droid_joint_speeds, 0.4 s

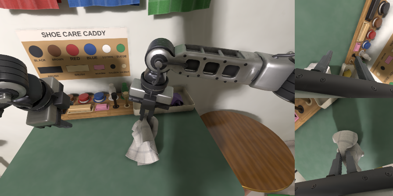R joints 88 32 -84 104 -94 85 91, 445 -65 945, 11 15 -98, -33 -93 -18, 12. L joints 114 49 -114 121 -108 64 -14, 475 166 969, 50 -8 -86, 87 0 50, 60. Torso joints 377. Base. Head -10 37. Camera 126 -15 1264, 79 -14 -60, -17 -98 0

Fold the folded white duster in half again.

[0.05, 0.11, 0.10, 0.16, -0.02, -0.06, -0.01, 0.91, -0.11, 0.26, 0.08, 0.13, 0.04, -0.30, 0.13, 0.45, -0.001, 0.000, 0.000, 0.000, 0.00, 0.00]
